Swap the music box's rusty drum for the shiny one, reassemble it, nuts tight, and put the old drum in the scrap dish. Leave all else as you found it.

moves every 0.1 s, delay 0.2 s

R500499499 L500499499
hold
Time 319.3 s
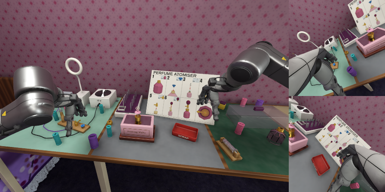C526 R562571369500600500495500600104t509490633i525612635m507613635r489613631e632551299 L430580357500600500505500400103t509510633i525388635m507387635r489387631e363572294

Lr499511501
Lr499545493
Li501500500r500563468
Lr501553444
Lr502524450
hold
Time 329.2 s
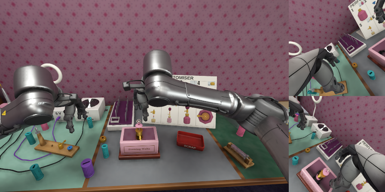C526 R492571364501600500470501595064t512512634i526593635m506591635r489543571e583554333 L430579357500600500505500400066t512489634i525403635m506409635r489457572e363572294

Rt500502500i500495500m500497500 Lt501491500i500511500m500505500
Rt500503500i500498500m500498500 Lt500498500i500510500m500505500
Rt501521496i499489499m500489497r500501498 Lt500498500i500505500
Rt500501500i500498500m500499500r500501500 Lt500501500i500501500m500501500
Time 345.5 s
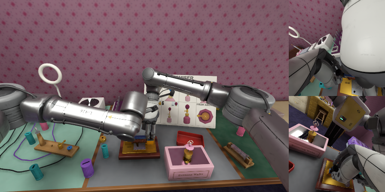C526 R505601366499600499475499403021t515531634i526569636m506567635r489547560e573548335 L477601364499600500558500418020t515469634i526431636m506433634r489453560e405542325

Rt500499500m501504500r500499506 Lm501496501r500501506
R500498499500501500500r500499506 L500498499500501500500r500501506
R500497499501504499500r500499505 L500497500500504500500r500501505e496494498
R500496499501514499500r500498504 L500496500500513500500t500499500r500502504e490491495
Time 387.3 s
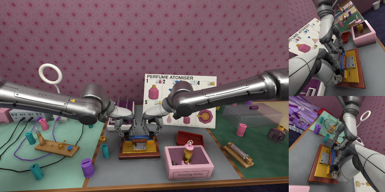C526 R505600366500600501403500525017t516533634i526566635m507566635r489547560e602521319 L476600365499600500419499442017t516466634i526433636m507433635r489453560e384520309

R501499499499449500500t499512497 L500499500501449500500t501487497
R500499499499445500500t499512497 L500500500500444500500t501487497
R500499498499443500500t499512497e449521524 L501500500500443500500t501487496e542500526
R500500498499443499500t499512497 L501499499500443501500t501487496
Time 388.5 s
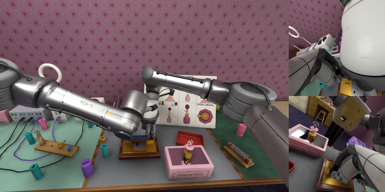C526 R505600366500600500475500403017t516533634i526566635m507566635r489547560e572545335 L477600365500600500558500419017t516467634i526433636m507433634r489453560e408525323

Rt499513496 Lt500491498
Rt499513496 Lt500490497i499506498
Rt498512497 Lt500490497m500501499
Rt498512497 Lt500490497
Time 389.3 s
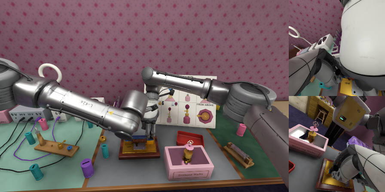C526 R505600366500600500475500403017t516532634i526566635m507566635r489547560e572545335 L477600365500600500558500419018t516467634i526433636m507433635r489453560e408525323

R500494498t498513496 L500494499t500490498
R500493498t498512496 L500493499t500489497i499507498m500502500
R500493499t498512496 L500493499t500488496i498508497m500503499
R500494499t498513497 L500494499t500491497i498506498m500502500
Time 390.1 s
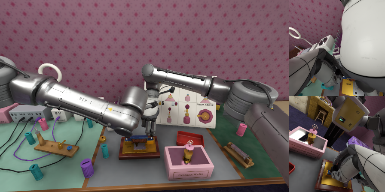C526 R505597366500600500475500403017t516533634i526566635m507566635r489547560e572543335 L476597365500600500558500419018t516467634i526433636m507433635r489453560e408524322

R500499495t498513496 L500499496t500491498
R500498484t498512496e506497499 L500498485t500491498i499507498
R499497472t497512496e514494496 L500498471t500491497
R499500459t497512496e520497495 L500501458t500491497
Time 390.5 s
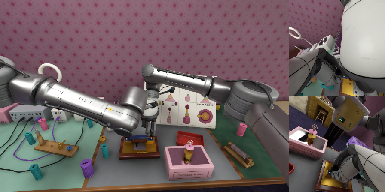C526 R505597364500600500475500403017t516533634i526566635m507566635r489547560e573543335 L476597364500600500558500419018t516467634i526433636m507433635r489453560e408523322

R499505452t497513497e522500494 L499506451t500490497i499508498m500503499
R500513452t497513497 L499513452t500488497
R500520459t497513497 L500520459t500487496i498509497m500504498e506508505
R499527475t497513496 L500527475t500487496e507516508
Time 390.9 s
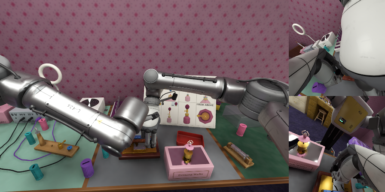C526 R504598348500600501475501403017t516532634i526566635m507566635r489547560e581541333 L476599347500600501558501419017t516467634i526433636m507433635r489453560e406522321

R499530490t497513496 L500531489t500487497e505522509
R500526498t497513496 L500527497t500487496e504520507
R500518499t497512496 L500519499t500487496
R500510498t497512496 L500510499t500487496
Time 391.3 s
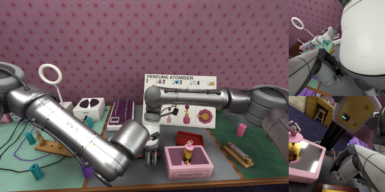C526 R504610339500600500475500403017t516533634i526566635m507566635r489547560e585546332 L476610338500600500558500419017t516467634i526433636m507433635r489453560e408528324

R500506498t497513496 L500506498t500487496
Rt497513496 Lt500487496
Rt497512496 Lt500487496m500503499
Rt497512496 Lt500487496
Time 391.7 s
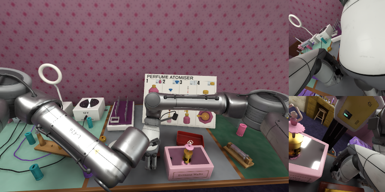C526 R504615339500600500475500403017t516533634i526566635m507566635r489547560e585549332 L476615338500600500558500419017t516467634i526433636m507433634r489453560e410532326

Rt497512497 Lt500487496
Rt498509498i499495499m500496499 Lt500491497i499506498
Rt499503500i500499500m500499500 Lt500497500i500502500m500501500
Rt500500499i500501500m500501500 Lt500501500i500499500m500499500
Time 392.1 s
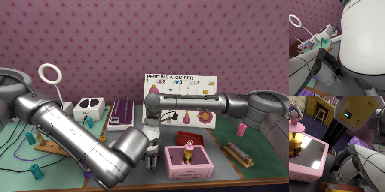C526 R504615339500600500475500403017t516532634i526566635m507566635r489547560e585550332 L476615338500600500558500419017t516467634i526433636m507433635r489453560e410532326

R500500499t500499500
Ri500501500m500501500 Li500499500m500499500
Rt500499500i500501500m500501500 Lt500501500i500499500m500499500
Rt500497500i500504500m500504500 Lt500503500i500496500m500496500
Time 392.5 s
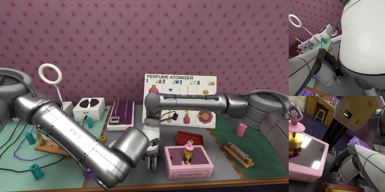C526 R504615339500600500475500403021t515530634i526567635m507567635r489547560e585550332 L476615338500600500558500419020t515469634i526432636m507432635r489453560e409532325

Rt499495500i500507500m500507500r500498504 Lt499506500i499492499m500494500r500502504
Rr500499505 Lt499504500i500494499r500501505
Rt500499500i499503500r500499506 Li500497500r500501506
R500496499r500499506 L500497499r500501506
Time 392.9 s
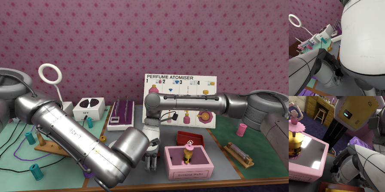C526 R504615339500600500475500403030t515527634i526573636m507572635r489546562e585550332 L476615338500600500558500419030t515473634i526426635m507427635r489454562e410532325

R500485499r500499505 L500487500
R501474499500502500500r500499504 L502477504500502500500r500502504
R504468501500510500500r500499502e510482495 L508472515500509500500
R510467505500519500500e521480490 L515473526500517500500m500500501
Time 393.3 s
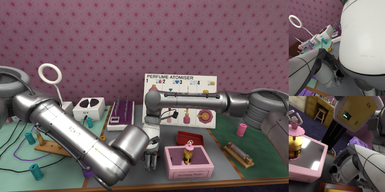C526 R505611339500600500475500403032t515527634i525574636m507574635r489544570e585549332 L476612338500600500558500418032t515474634i526425636m507426635r489455569e409531325

R517468509500529500500e533478483 L519475534500521500500
R522470512500536500500e541480477 L520479537501523500500
R524476513500539500500e543482473 L520486538501523500500
R523483513500540501500e540484472 L519494535501522499500
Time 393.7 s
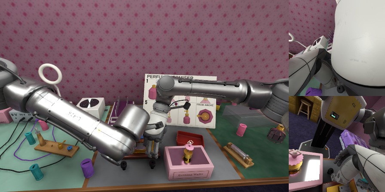C526 R510598342500600500445501416032t515527634i525574636m507574635r489544571e594540328 L482601350499600499537500407032t515474634i526425636m507425636r489457571e407525323

R519491511500540501500e535485472 L515499529501518499500
R515496508500540500500 L510500521501514499500
R515498507500539500500 L505500511
R516498509501539500500
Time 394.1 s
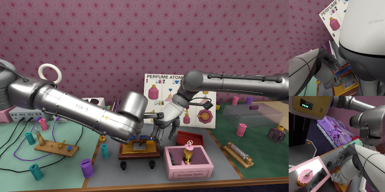C526 R518592348500600500408500460032t515527634i525574636m507574635r489543571e611532316 L489599364499600500509500400032t515474634i526425636m507425636r489457571e406525322

R518499510501540500500
R519499510501540500500e517485475
R519499510501540500500
R519499510501539500500
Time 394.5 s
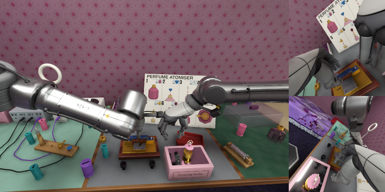C526 R526591352500600500402501517032t515527634i525574636m507574635r489543571e622526304 L490599366500600500505500400032t515474634i526425636m507425636r489457571e406526323

R518499510501539500500
R519500511501540500500
R519500511501540500500
R518499511501540499500
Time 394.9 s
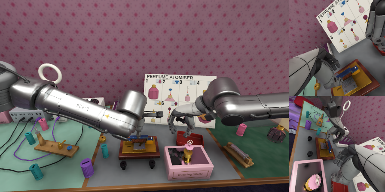C526 R534591357500600499427500568032t515527634i525574636m507574635r489543571e627523296 L490599366500600500505500400032t515474634i526425636m507425636r489457571e406527323

R517499510500537499500
R515500509500533499500e492500511
R512500507501526499500
R508499505501518498500
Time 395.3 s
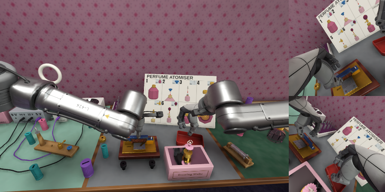C526 R542591361499600499473500596032t515527634i525574636m507574635r489543571e628526296 L490599366500600500505500400032t515474634i526425636m507425636r489457571e406527323

R503499502500509498500
R500499500500503499500
hold
hold
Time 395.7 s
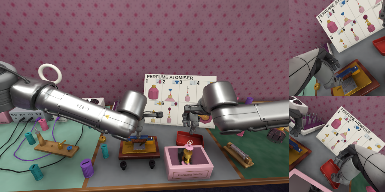C526 R545591363500600500495500600032t515527634i525574636m507574635r489543571e626526298 L490599366500600500505500400032t515474634i526425636m507425636r489457571e406527323

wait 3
R498499499
hold
hold
Li500501500m500501500
L500503499t500497501i500503500m500503500
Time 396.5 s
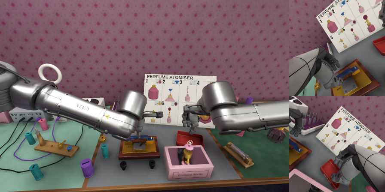C526 R544591363500600500495500600032t515527634i525574636m507574635r489543571e626526299 L490599366500600500505500400032t515474634i526425636m507425636r489457571e406527323

L500506499t500496499i500503499m500503499
L500508499t500499500i500502500m500502500
L499508499500501500500t500498500i500501500m500501500
L499509498t500500501
L499508498t500499500
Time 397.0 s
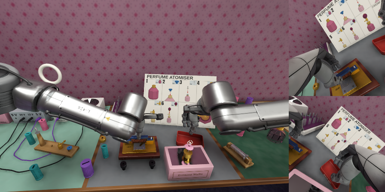C526 R544591363500600500495500600032t515527634i525574636m507574635r489543571e626526299 L491601366500600500505500400026t515471634i526428635m507428635r489457571e406528323

L499505499
Lm500499500
hold
hold
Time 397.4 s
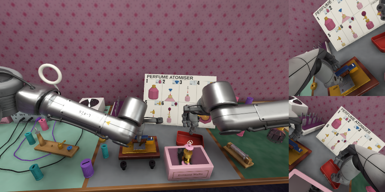C526 R544591363500600500495500600032t515527634i525574636m507574635r489543571e626526299 L491605366500600500504500400025t515470634i526428635m507429635r489457571e406531324

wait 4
Lt500497500i500504500m500504500
Lt501496500i500505500m500505500
Lt501496500i500505500m500506500
Lt501496500i500505500m500506500
Lt501497500i500505500m500506500
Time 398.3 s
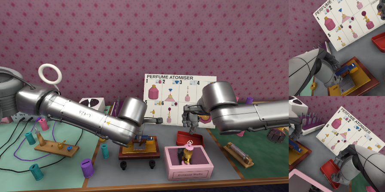C526 R544591363500600500495500600032t515527634i525574636m507574635r489543571e626526299 L491605366500600500504500400020t516468634i526431636m507431636r489457571e406531324

Lt501497500i500506500m500506500
Lt500501500i500506500m500501500
Lt500496499i499502499m500503498
L499499498t501486496i498505498m499506497r500499498
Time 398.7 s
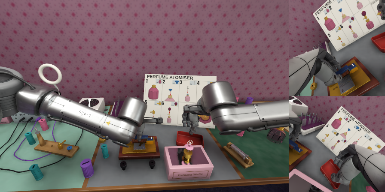C526 R544591363500600500495500600032t515527634i525574636m507574635r489543571e626526299 L491605366500600500504500400012t516465634i526437636m507437636r489457571e406531324

Lt502478492i498509496m499510495r500500497
L499497499t502477492i498511496m499511495r500500497
L499493499t502478492i498512495m499512494r500500497e502495499
L499486499t502479492r500500497e501489497
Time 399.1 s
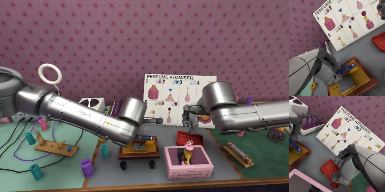C526 R544591363500600500495500600032t515527634i525574636m507574635r489543571e626526299 L491605365500600500504500400009t516463634i526438636m507438635r489456569e406531324

L499480499t502478492m499512495r500500497
L496475498t502478492r500499497
L489472497t502478492m500511495r500499497
L476477496t502478492r500499497
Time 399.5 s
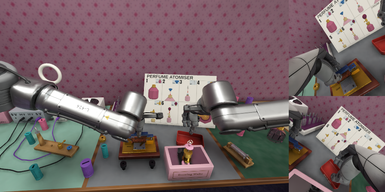C526 R544591363500600500495500600032t515527634i525574636m507574635r489543571e626526299 L490599365500600500504500400008t516463634i526438635m506439635r489456565e406527323

R499499499 L459487494t502478492
R492499500499500500500 L447496493t502478492r500499498e455498475
R480500501498500500500 L443498492t502478492e454499471
R467501501496500499500 L443498492t502478492r500499499e455501468
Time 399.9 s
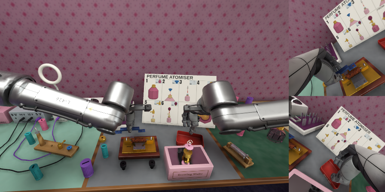C526 R544591363500600500495500600032t515527634i525574636m507574635r489543571e626526299 L478591364500600500504500400008t516463634i526439635m507439636r489455562e396522317

R457502502494500499500 L444499492t502478492e456503465
R449503502493500499500 L445499493t502478492i498510496e460503463
R446503503493500500500 L449498493t502478492e464503463
R446503503492500500500 L456498493t502478492e473502468
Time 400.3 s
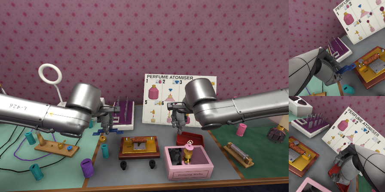C526 R530592364500600493495507600032t515527634i525574636m507574635r489543571e617525309 L455591361500600501504501400008t516463634i526439635m507439636r489454560e376522303

R446502503492500500500 L467498494t502478492
R447504502493500500500 L479498496t502478492
R451508502494500500500e450505523 Lt502478491
R459512502495500500500e458505517 Lt502478491
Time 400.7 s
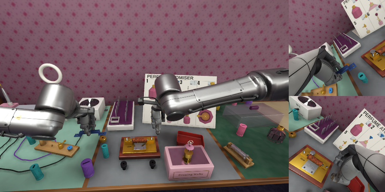C526 R507594365501598481496519598032t515527634i525574636m507574635r489543571e597524323 L438591359500600500504500400008t516463634i526439635m507439636r489454560e364523289

R471515501 Lt502478492
R484512500499500501500 Lt502478492
R494506500 Lt502478492
R500501499 Lt502478492
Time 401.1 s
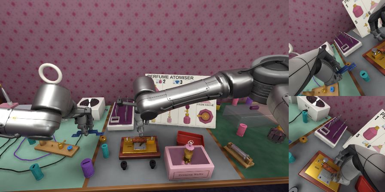C526 R492599366502597474496526597032t515527634i525574636m507574635r489543571e579525330 L437591359500600500504500400008t516463634i526438635m507439636r489454560e363523287

L501499499t502478492
Lt502478492
Lt502478492
Lt502478492
R503499499 L502498499t502478492
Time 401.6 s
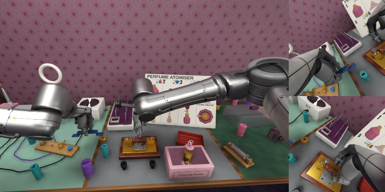C526 R491600366501597474495526596032t515527634i525574636m507574635r489543571e577527331 L437591359500600500504500400008t516463634i526438635m507439636r489454560e363523287

Lt502478492
Lt502478492
Lt502478492
R501499499 L501499499t502478492
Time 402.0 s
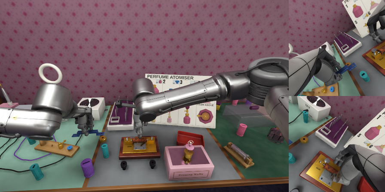C526 R491600366501597474495526597032t515527634i525574636m507574635r489543571e578527331 L437591359500600500504500400008t516463634i526438635m507439636r489454560e363523287

R501500499i500499500m500499500 Lt502478492
R501507499t500504499i500497499m500498499 Lt502478492
R501515499t500500501i500499500m500499500 Lt502478492
R501518499t500504500i500498500m500498500 Lt502478492
R501516499t500499501i500501501m500501501 Lt502478492
R501512499i500501500 Lt502478492
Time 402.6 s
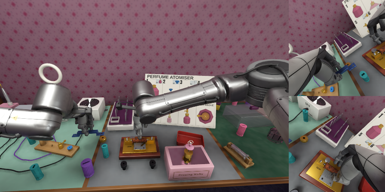C526 R491603366501597474495526596028t515529634i525572635m507573635r489543571e578529332 L438591359500600500504500400008t516463634i526438635m507439636r489454560e363523287

R501508499 Lt502478492
R501504498t500499500 Lt502478492
Lt502478492
R501500499 Lt502478492
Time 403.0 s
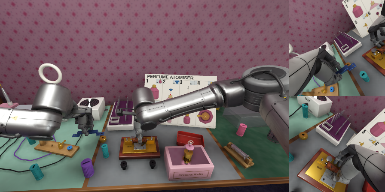C526 R491609366501597474495526596029t515528635i525573635m507574636r489543571e578533333 L438591359500600500504500400008t516463634i526438635m507439636r489454560e363523287

Lt502478492
Rt500503500i500499500m500498500 Lt502478492
Rt501506500i500495500m500494500 Lt502478492
Lt502478492
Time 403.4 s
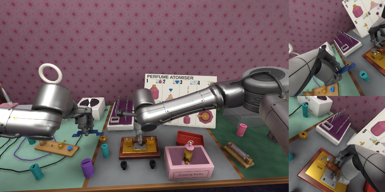C526 R491610366501597474495526596030t515527634i525574635m507574636r489543571e578533333 L438591359500600500504500400008t516463634i526438635m507439636r489454560e363523287

Rt501505500i500495500m500494500 Lt502478492
Rt501505500i500495500m500494500 Lt501478492
Rt500500499i500495500m500494500 Lt501478492
Rt500500499i500495500m500499499 Lt501478492
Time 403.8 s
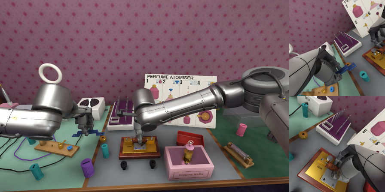C526 R491610366501597474495526596019t516533635i525569635m507568636r489543571e578533333 L438591359500600500504500400008t516463634i526438635m507439636r489454560e363523287

R501499499t501507498i500499499m500497498 Lt501478492
Rt501512498i499498499m500496498r500500497 Lt501478492
Rt501513497 Lt501478492
R501498499t501510498i499496499m499495498r500500497 Lt501478492
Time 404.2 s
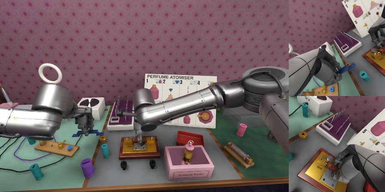C526 R491610366501597474495526596017t516532634i526565636m507566636r489543571e578533333 L438591359500600500504500400008t516463634i526438635m507439636r489454560e363523287

R501494499t501509497r500500497 Lt501478492
R501489499t501509497r500500497 Lt501478492
R501481499t501510498r500500497 Lt501478492m498512494
R502473499t501509498r500501497 Lt501478492
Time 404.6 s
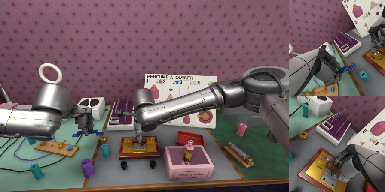C526 R491609366501597474495526596016t516534634i525566636m507566636r489544567e578533332 L438591359500600500504500400008t516463634i526438635m507439636r489454560e363523287

R508466500501501499500e505478493 Lt501478492
R517463501502502499500t501510498r500501497e513475489 Lt501478492
R533472501505505500500t501510497 Lt501478492m500511494
R548486502508508500500t501510497r500501498 Lt501478492
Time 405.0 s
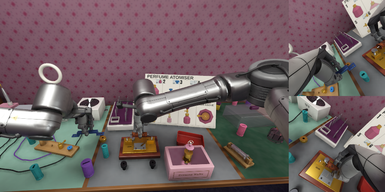C526 R492599366501597475496525597016t516534634i525566636m506566636r489544563e579526330 L438591359500600500504500400008t516463634i526438635m506439636r489454560e363523287

R556496503510510500500t501509497 Lt501478492
R557499503510510500500t500509498r500502499 Lt501478492
R557499503509509499500t500509498e541503478 Lt501478492
R556500502509509498500t500509498e538504477 Lt501478492
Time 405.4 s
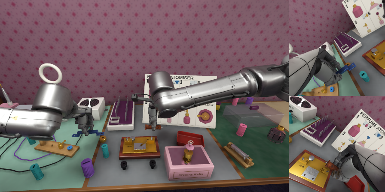C526 R510592368499599485506515599016t516534634i525566636m506566636r489545561e594522324 L438591359500600500504500400008t516463634i526438635m506439635r489454560e363523287

R555504502509510498500t500510497e536507477 Lt501478492
R554511502509509498500t500510497e533512478 Lt501478492
R549520503507507498500t500510497e527516482 Lt501478492
R543527503505505498500t500509497e523519485 Lt501478492
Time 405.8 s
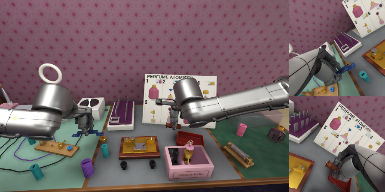C526 R533593370499600499520501598016t516534635i525566636m506566636r489547560e611524313 L437591359500600500504500400008t516463634i526438635m506439635r489454560e363523287

R533526502503504498500t500509498 Lt501478492
R524521500502503499500t500509498 Lt501478492
R513511500t500509498 Lt501478492
R505503499501500500500t500510497m500495498 L500499499t501478492
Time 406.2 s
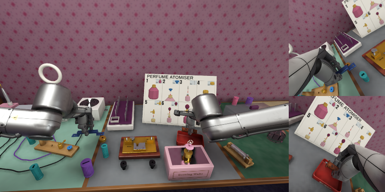C526 R551602372502600507528493596016t516534634i525566636m506566636r489547560e622530306 L437591359500600500504500400008t516463634i526438635m506439635r489454560e362523287

R500499499t500510497i500495498 Lt500478492
Rt500509497 Lt500478492
Rt500509497 Lt500478492
Rt500510498i499496499 Lt500478492m500511495
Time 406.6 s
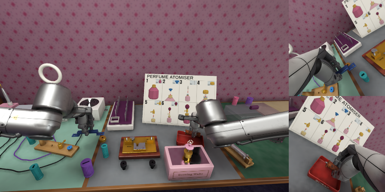C526 R555605372502600508529491595016t516534634i525566636m507566636r489547560e624533305 L437591359500600500504500400008t516463634i526438635m506439635r489454560e362523287

R499499499t500510498 Lt500478492
Rt500510498 Lt500478492
R499499499t500510497 Lt500478492
Rt500510497 Lt500478492
